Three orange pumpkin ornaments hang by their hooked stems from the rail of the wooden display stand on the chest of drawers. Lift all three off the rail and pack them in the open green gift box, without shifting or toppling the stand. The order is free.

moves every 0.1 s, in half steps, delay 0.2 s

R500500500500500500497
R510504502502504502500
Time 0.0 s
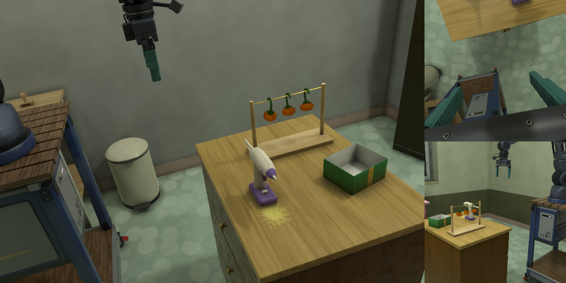C531 R454564445500600500527500404110e352435462

R526512504503512505491
R547524508505524509500
R567532512506534511494
R578540516507540516500
R584542517509544516495
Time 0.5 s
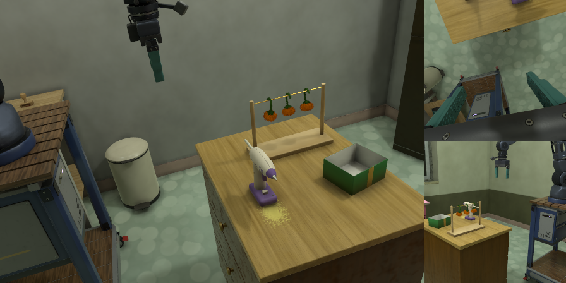C531 R457565445498600501522502402101e356436462

R586542517509546516500
R584542517509546516495
R585540515509546516500
R584540517509546516494
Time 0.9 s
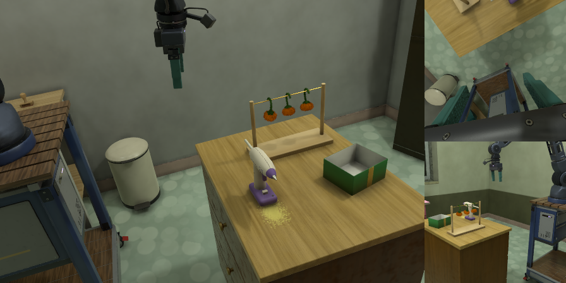C531 R470571448490599507498507400090e373443460

R584540517509546516500
R584540519509546516495
R584540517509546516500
R584538517511546516495
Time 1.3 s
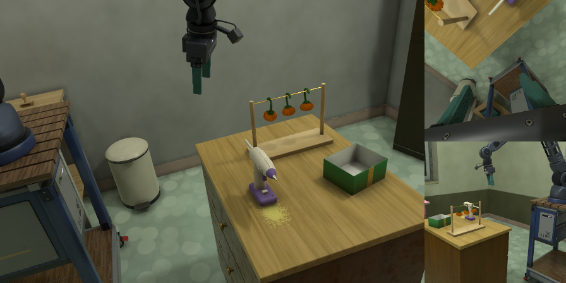C531 R484578451484598515472511405079e390452458

R584538517511546516500
R584540517511546516494
R586540519509546516500
R586540517509546516494
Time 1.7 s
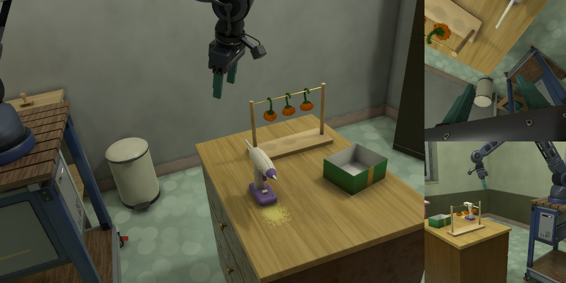C531 R497584453480595525448512415069e404462457

R588540517509546516500
R588540517509546516495
R590542518509546516500
R590542520509546516500
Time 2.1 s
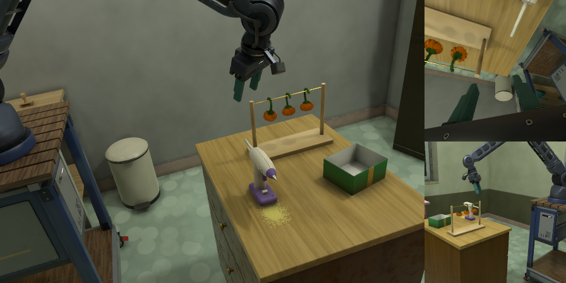C531 R511590456479591535427510432057e416474456

R577548524509544516500
R555556532510544514500
R530556536510540514500
R512552535508534512497
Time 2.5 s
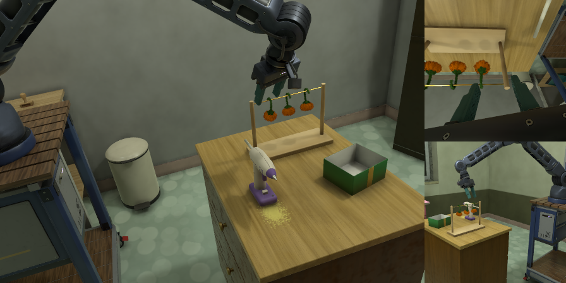C531 R525597459481587545412505453052e427488454

R502536525505524507500
R500522514502512502497
hold
hold
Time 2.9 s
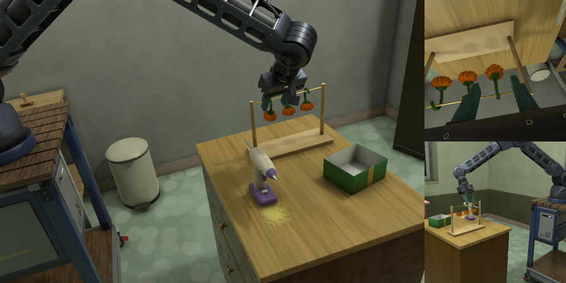C531 R529605465485584552404500471049e431494454

hold
hold
hold
R496514510
R495530519
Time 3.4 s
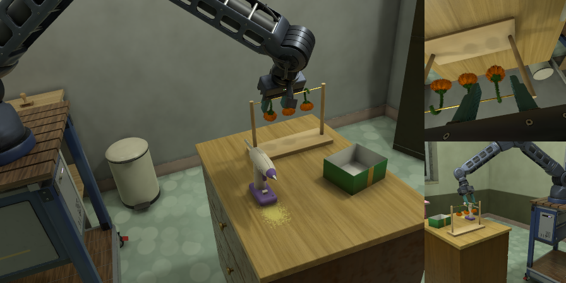C531 R529607465486584552404500473049e431494455

R491544529502500502500
R491546531
R491544529
R493540527
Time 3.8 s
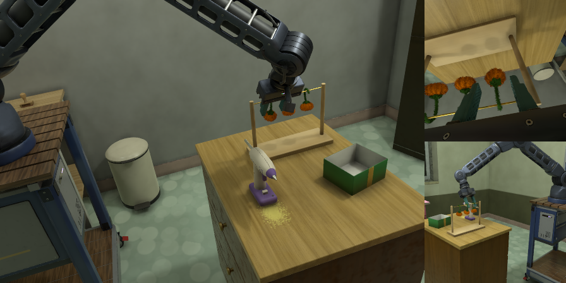C531 R528611468485584552404500473049e432495455

R495528517
R498516510
hold
R500502502500500500476
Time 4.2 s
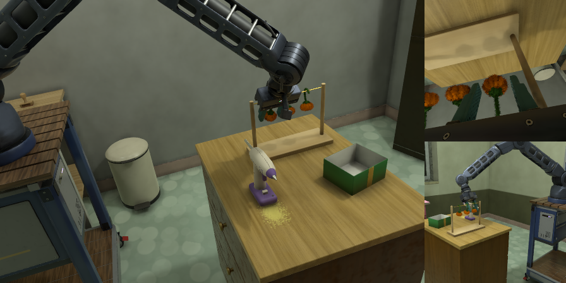C531 R527617472485584553404500473049e433497457

hold
hold
hold
hold
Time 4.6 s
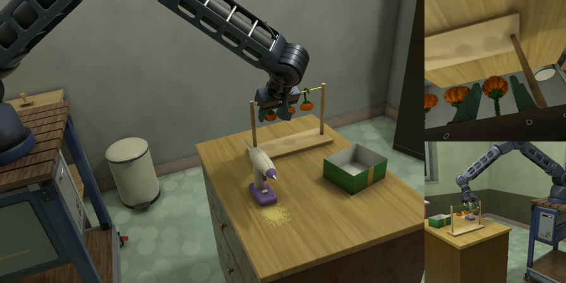C531 R527618472485584553404500473038e434497457

hold
R500498500500500500496
hold
hold
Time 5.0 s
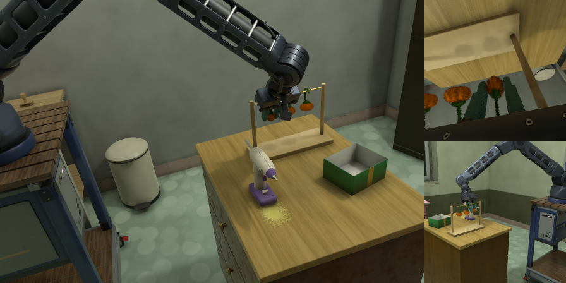C531 R527618472485584553404500473026e434497457

hold
R500488498
R501474494
R505462483
R507456469500502500500
R513456451498510502500
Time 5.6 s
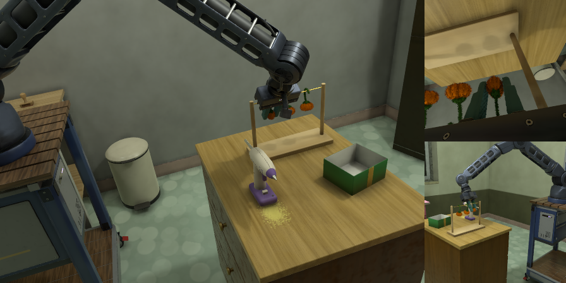C531 R527615472485584553404500473025e433497457

R519458438493522503500
R528464432491534505500
R536474431489540504500
R549488431487544504500
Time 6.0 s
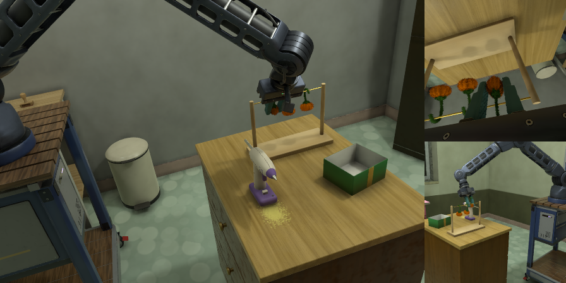C531 R529609465488584552402498480025e432494455

R558500435487546504500
R564506438487548506500
R567508441487548506500
R568508439487548506500
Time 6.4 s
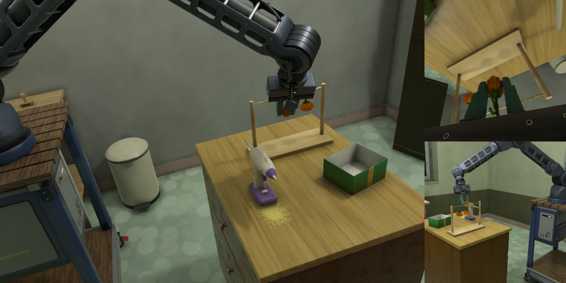C531 R537607454498588548400495504025e432495454

R565510440487548506500
R565510440485548504500
R565510440485548504500
R565510440485546504500
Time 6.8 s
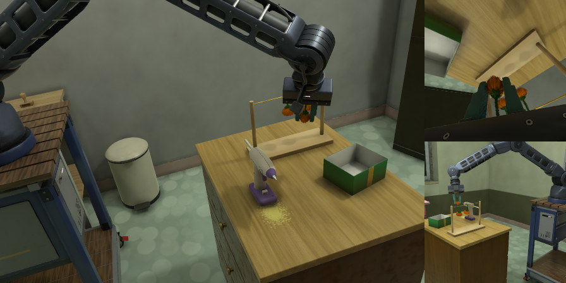C531 R547608444506591541405493530025e435501454

R566510438487546506500
R564512438487546506500
R561516442487548506500
R551526450487548504500
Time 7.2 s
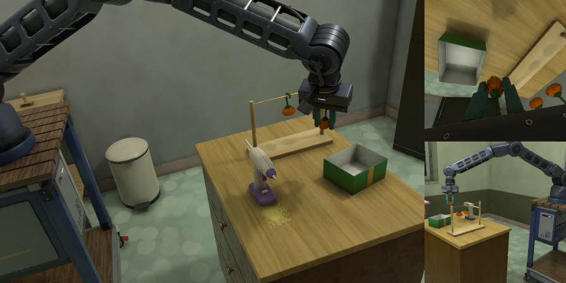C531 R558610435513594532416493554025e439508455

R541540461485548504500
R527554472485546504500
R515564482487544504500
R506562489489538504500
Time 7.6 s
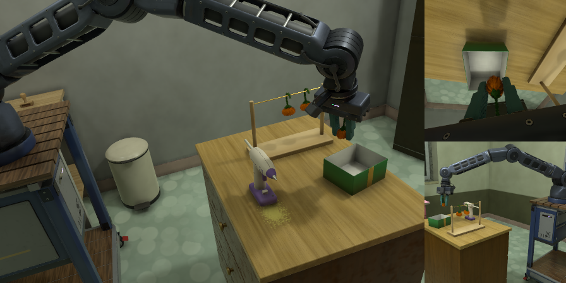C531 R567615426518597519436497577025e444520457

R501552494491530503500
R500534500494518501500
R500516500496510501500
hold
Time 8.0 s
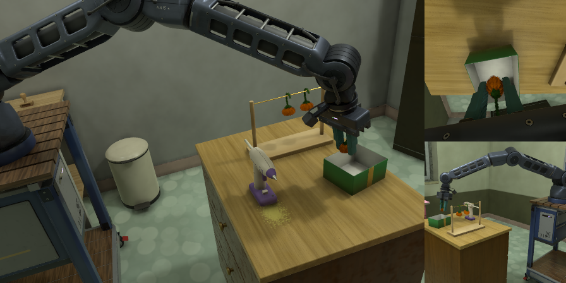C531 R567624425518598511450499587025e446524460

R500500500
hold
hold
R500520500
R500540502
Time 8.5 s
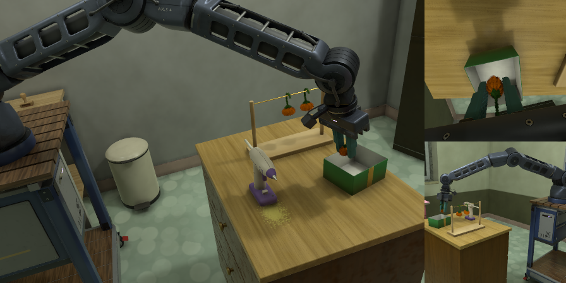C531 R567625425518598509453500588025e447526462

R500566502
R500578502
R500580500
R500572500
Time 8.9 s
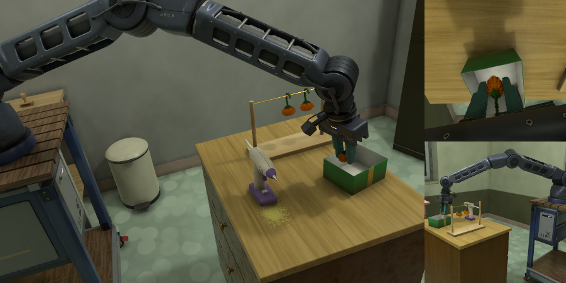C531 R567631425518598509453500588025e447528462

R500560498
R500546498500500498517
R500530500
hold
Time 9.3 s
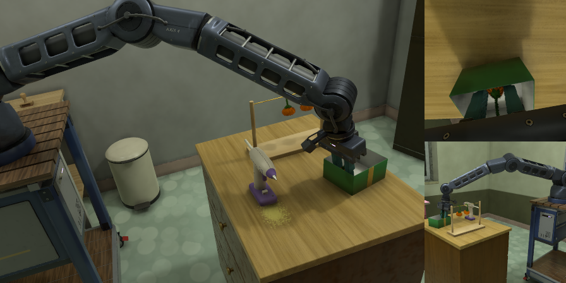C531 R568643425518598510452500588025e449535461

R500504500
hold
hold
hold
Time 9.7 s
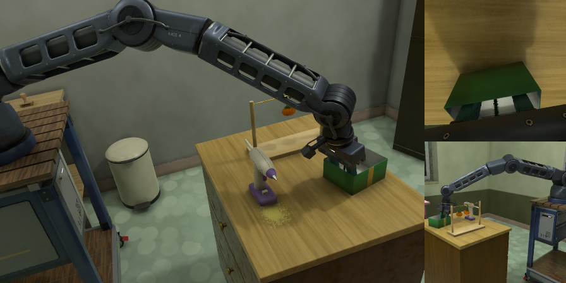C531 R567646425519598510452500588042e450537460

hold
R500474500
R500446500
R500412500498496502500
R498396500493490503500
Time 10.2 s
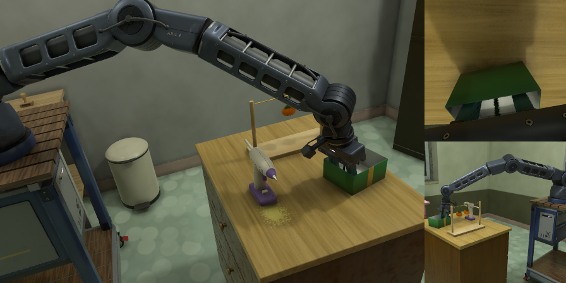C531 R567645425519598510452500588042e449537460

R496384499487478506500
R494380501480468509500
R487386516478462510500
R480396533476458512500
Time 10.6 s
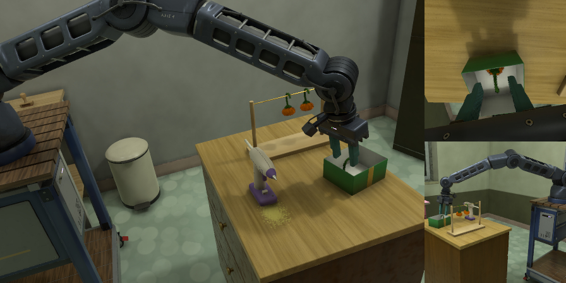C531 R567628425517598507447503585042e447529462

R470410556474458512500
R463422575474458512500
R456430588474458512500
R456434592474458512500
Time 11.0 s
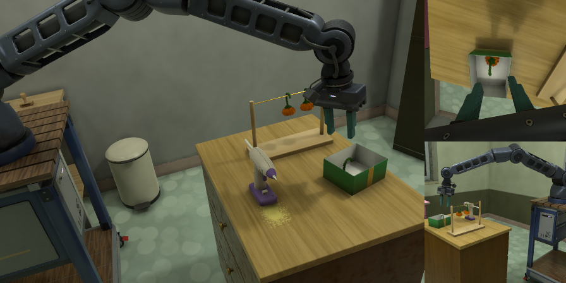C531 R564612430511599497429510569042e445519469

R455436594473458514500
R455438596473458514500
R453442597474458512500
R452448599474458512503
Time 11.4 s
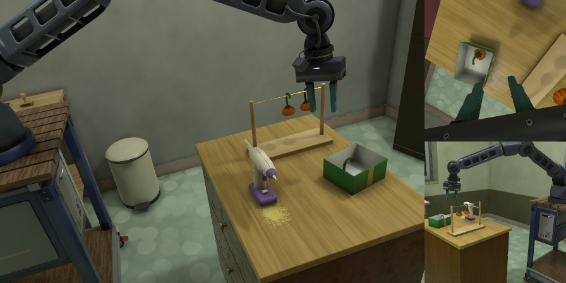C531 R557601445507599484414514549042e439507485

R452458601474458512500
R452466603474458512505
R451478607474458512500
R451488607474458512507
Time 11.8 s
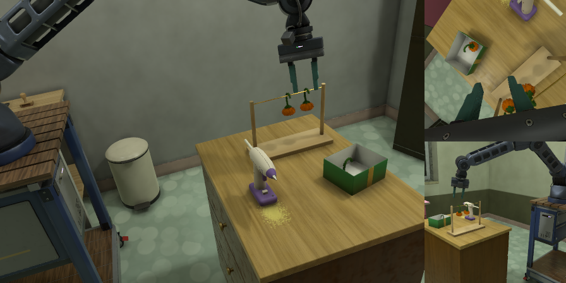C531 R548593462506595470404513523042e429496504

R457504598474458512500
R463520583474458512500
R477548553474458512500
R486572524476460512500
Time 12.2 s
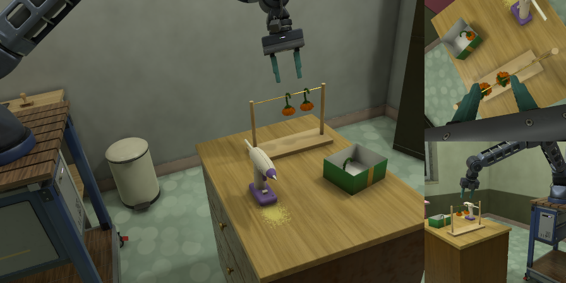C531 R542592477509591459400510501049e422493515

R496578501478466510500
R501570492483472507500
R503546492489482504500
hold
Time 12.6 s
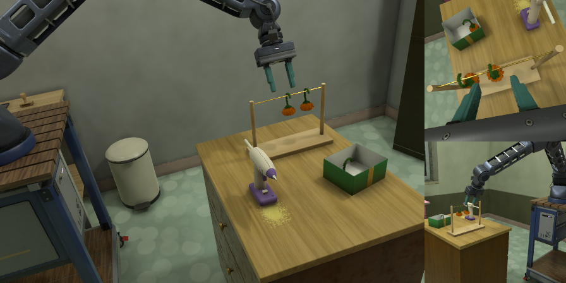C531 R539602481513586450402502479049e420496525

hold
R500502500
hold
hold
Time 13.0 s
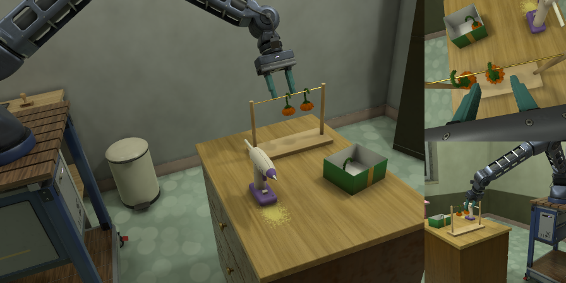C531 R540607480515584448404500473049e421499526

R504516490
R507530481
R509544473
R509546471
R507544471
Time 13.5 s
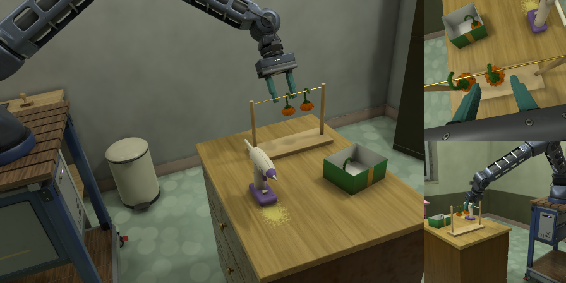C531 R540609479515584448404500473049e422500526

R507542473
R505530481
hold
hold
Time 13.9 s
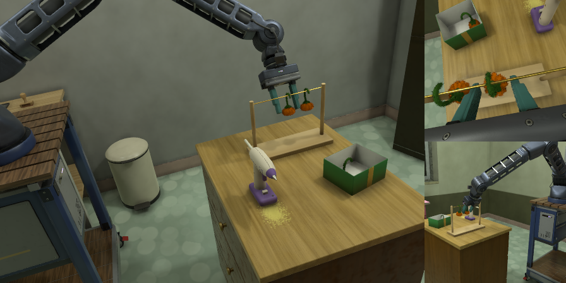C531 R542616474515584448404500473049e425505524

R500500500500500500475
hold
hold
hold
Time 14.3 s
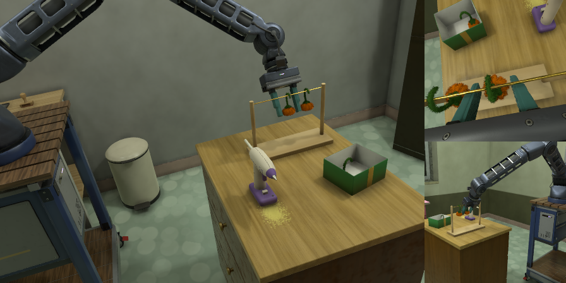C531 R542618473515584448404500473049e426506524

hold
hold
hold
hold
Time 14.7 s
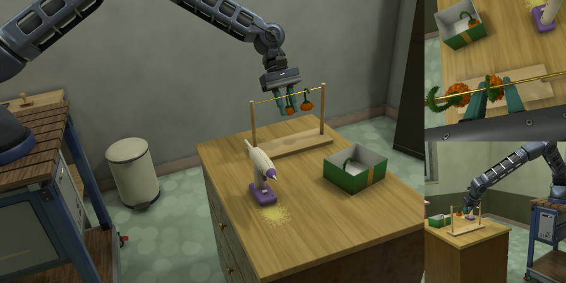C531 R542618474515584448404500473026e426506524

R498486502
R497472508500500500497
R494458521500500500508
R492452537
R487440553502494502500
